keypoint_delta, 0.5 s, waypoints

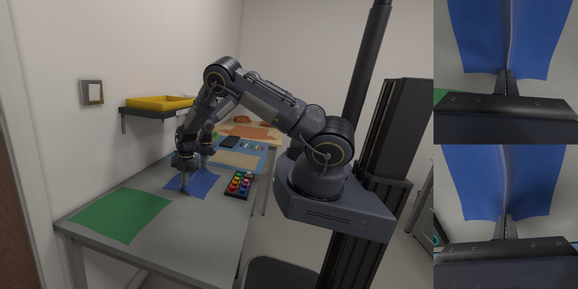R -36 438 981, -1 100 0, -95 -1 32, 2. L -106 439 783, 0 100 0, 95 1 -31, 2. Base. Camera 480, 3 31 95, 100 -8 0

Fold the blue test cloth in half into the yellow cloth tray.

R510439498506500497498501500 L510439497497500501506500498 B500500500
